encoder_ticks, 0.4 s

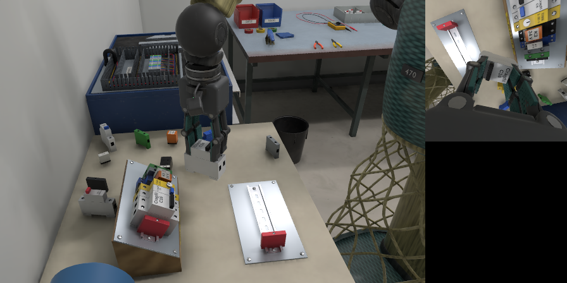R joints 140 -5 24 101 -18 -42 -10, 714 25 173, 0 0 -100, 71 -70 0, 44. Torso joints 666. Base. Camera 858 577 553, -23 -80 -55, -96 29 -2
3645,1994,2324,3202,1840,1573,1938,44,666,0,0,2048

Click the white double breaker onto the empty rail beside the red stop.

3635,1952,2425,3255,1762,1617,1810,33,666,0,0,2048
